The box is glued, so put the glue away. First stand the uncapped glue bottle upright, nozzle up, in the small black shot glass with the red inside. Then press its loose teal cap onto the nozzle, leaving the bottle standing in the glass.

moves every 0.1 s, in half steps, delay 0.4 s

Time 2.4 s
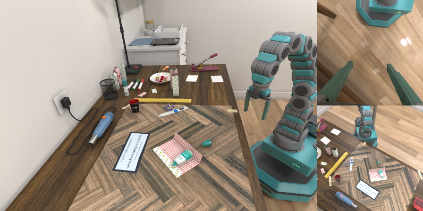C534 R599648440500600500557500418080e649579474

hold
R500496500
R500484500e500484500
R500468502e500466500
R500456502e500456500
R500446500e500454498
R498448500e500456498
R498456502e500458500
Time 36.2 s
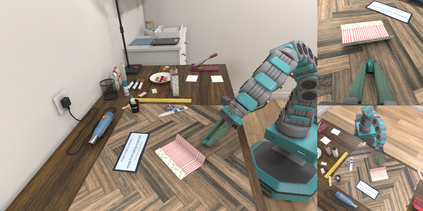C534 R530631386432572484478501597018e619574442

R551488624504568491500
R554490626505568495500
R554496626506568499500
R554502626507568503500e517490493
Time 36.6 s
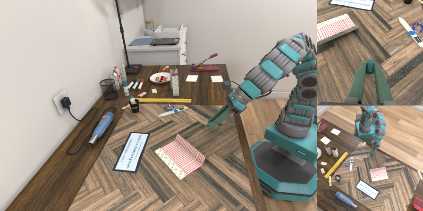C534 R540627409438578511519502598018e626568445

R555512622509568504500e511498492
R551520614511562506500
R540528590509548506500
R529530564507534507500
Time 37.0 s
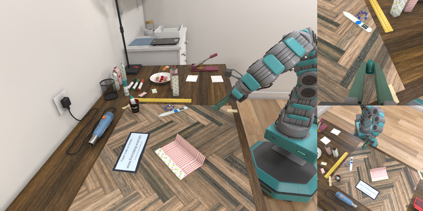C534 R552626436451577541564500577018e632564447

R517524535505520503500
R507514515502508500515
hold
hold
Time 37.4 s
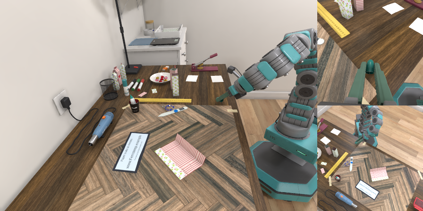C534 R561632455465571561587500550018e632566448

hold
hold
hold
hold
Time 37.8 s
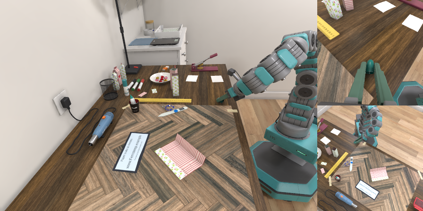C534 R561634457467571563588500547019e631567448

hold
R500498502491500496500
R502498500482500491500
R502500500470500484500
R502502500459500478500
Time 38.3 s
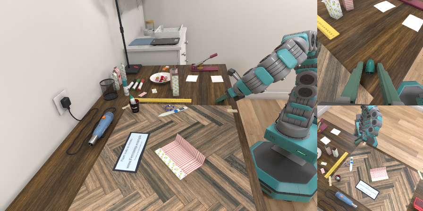C534 R561634457467571563588500547033e631567448

R502502500452500475500
R504502499452500473500
R504504497452500473500
R502504498455500476500
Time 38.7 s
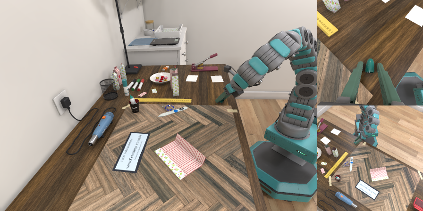C534 R562633456476586545589500546033e627565459

R504504499466500482500
R502502500477500488467
R502500498489500494500
hold
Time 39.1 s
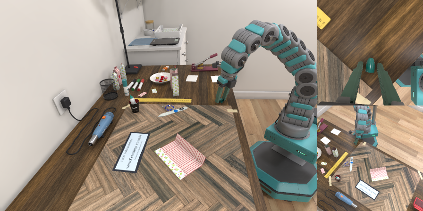C534 R562634456494599511588500547033e619568476

hold
hold
R500498502
hold
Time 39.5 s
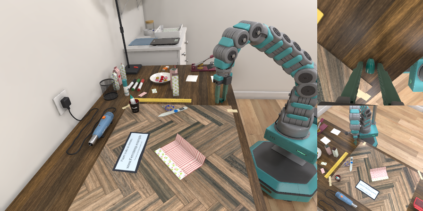C534 R562635455500600500588500547025e617570480

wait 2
R486486501502500510500
R467472498504500520500
R440454496509500535500
R413440495514498548500
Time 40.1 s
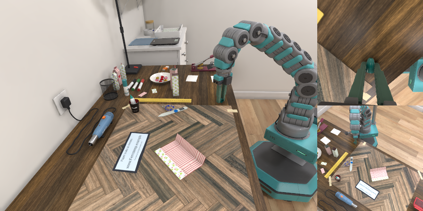C534 R562635455500600500588500547018e617570479

R397432494517494556500
R389430494522490559500
R383432495528486558500
R380438493531482555500e500500457
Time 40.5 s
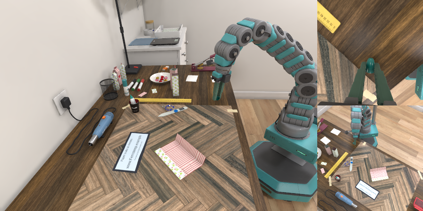C534 R549626455477597507586517548018e620566474

R376444492537480552500e489508455
R376450494540478549500e475518458
R376458490545476544500
R376466490551474541500
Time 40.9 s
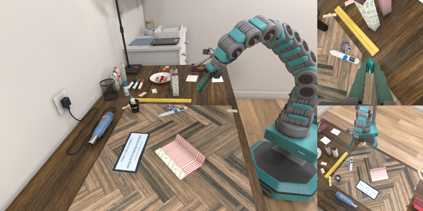C534 R527613454444580520572536559018e621565464

R375474488554474536500
R375486488557474531500
R377494486560474527500
R379506485561474520500
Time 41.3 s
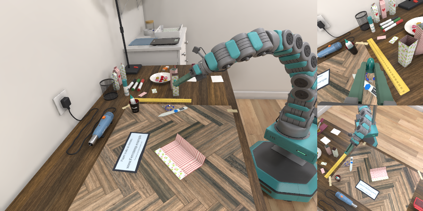C534 R500603452418550530549532581018e612571454

R385518486560474517500
R398524488558476513500
R425524491545482509500
R452516493530490506500
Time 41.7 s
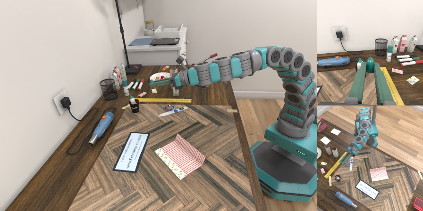C534 R473601449406519529530500595018e595584447

R477504498515494503500
R494502501
hold
hold
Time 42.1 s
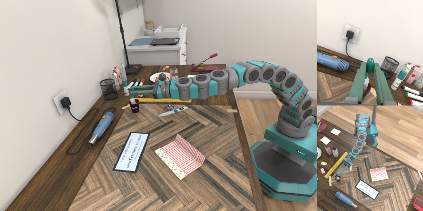C534 R454606447402503520517466593018e581597446

hold
hold
hold
R504498497
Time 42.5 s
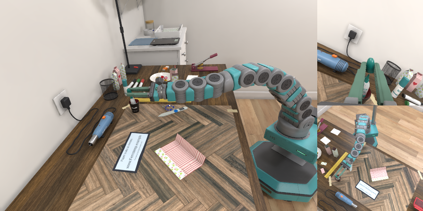C534 R452607447402502518516463591018e580597447

hold
R502498500
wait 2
R500504502
R501510504500502500500
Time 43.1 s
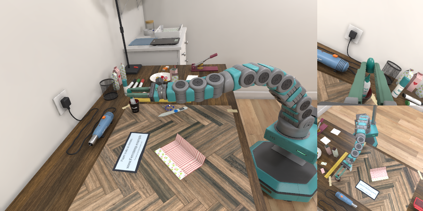C534 R452607446402502518516463591018e580597447

R502514502
R502514502
R502512502
R502508502
R502502502
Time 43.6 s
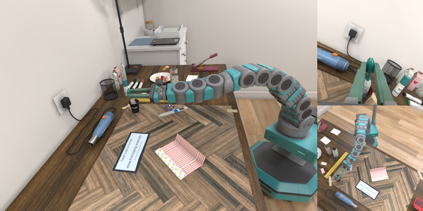C534 R452609447402502519517463591018e580598446

R502500502
R503498504
R503498505498500500500
R504498507494500501500
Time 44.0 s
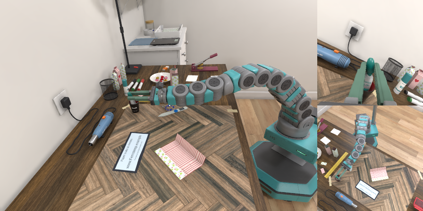C534 R452611447402502519517463591018e580599446

R502498508490500502500
R501498506480500502500
R503498504468500504500
R503498504465500507500
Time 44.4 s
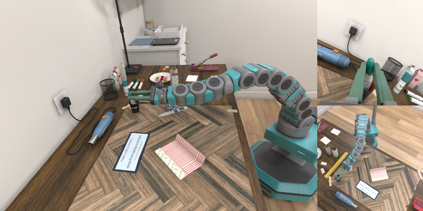C534 R452611447402502519517465592018e580599447

R503500504465500507500
R502502502474500503500
R504502499486500503500
R510500500494500511500
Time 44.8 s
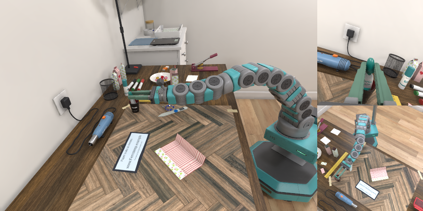C534 R452611448402502518518485597018e580598448

R514500499498500519500
R510500500e504522481
R504502501499500504500
hold
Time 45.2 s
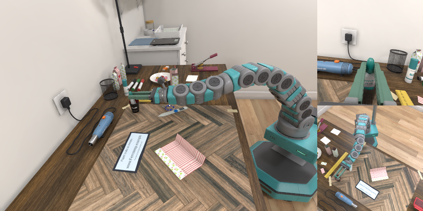C534 R453612448402499518518499598018e581599448

R500502502
hold
R502500500
hold
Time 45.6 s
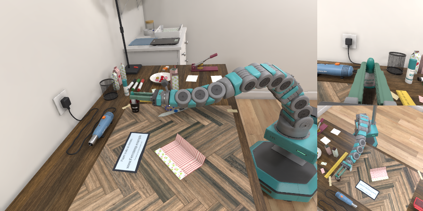C534 R454612448402493518518500598018e582602445

R500504502
R498506502500500498500
R498512502499500496500
R500514502
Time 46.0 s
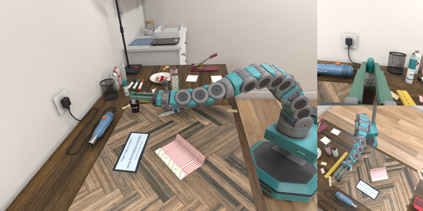C534 R454612448402493518518500598018e582602445

R500516502499500496500
hold
R500514502
R500510502
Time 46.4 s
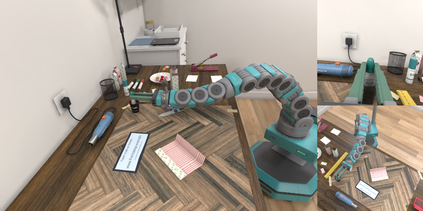C534 R454612448402493517517500598018e581602445

R500504502500500498500
R502496502500500500500
R502492502
R502488502
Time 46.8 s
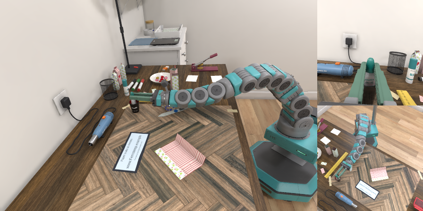C534 R454612448402494517517500598018e581602445

hold
hold
hold
hold
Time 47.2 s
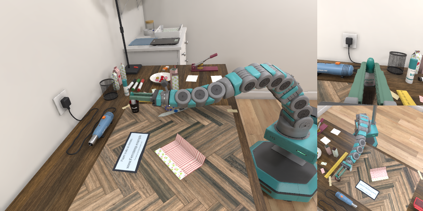C534 R454612448402494517517500598018e582601445

hold
hold
R502496502
hold
R502496502
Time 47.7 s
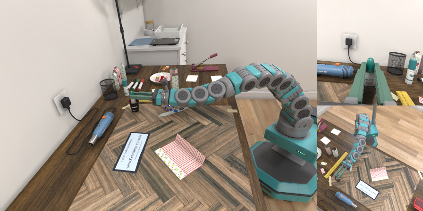C534 R454611448402494517517500598018e582601446

hold
hold
R500500502
R500502502
R502504502
R502504502500500500520
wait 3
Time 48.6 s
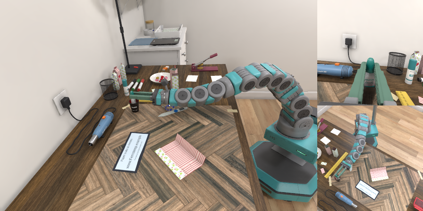C534 R454612449402494517517500598018e582601446

hold
hold
hold
hold
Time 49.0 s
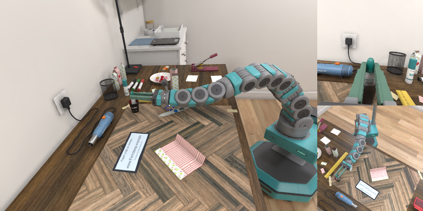C534 R454612449402494517517500598024e582602446

R502498500
hold
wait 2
R512494500
R524490497500500502522
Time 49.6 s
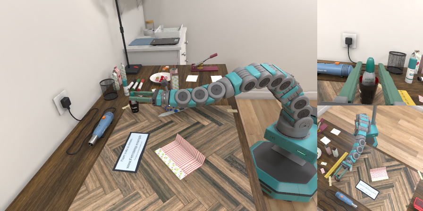C534 R454612448402494517517500598038e582602446

R542478496
R553470491
R557460491
R555450491
R542462496
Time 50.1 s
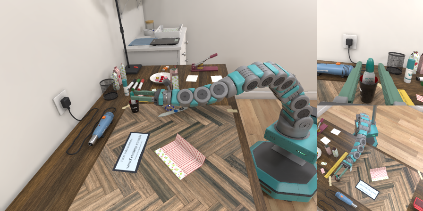C534 R459610448402493517517500599038e587599444

R526474497
R512486500
R504494499
hold
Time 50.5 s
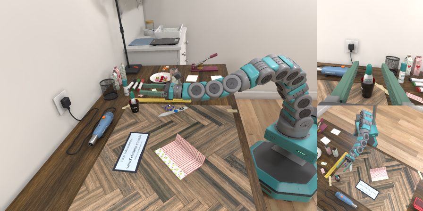C534 R470601446402493517517500599060e598590441

hold
hold
hold
hold
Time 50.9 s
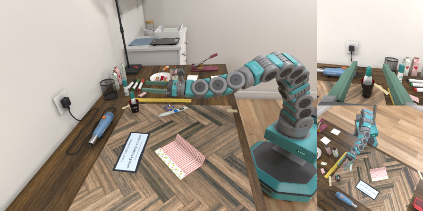C534 R471600445402493517517500598060e599589441

hold
hold
hold
hold
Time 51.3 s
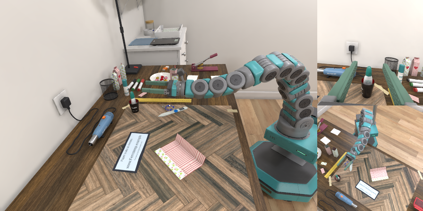C534 R471600445402493517517500598060e599589441

hold
hold
hold
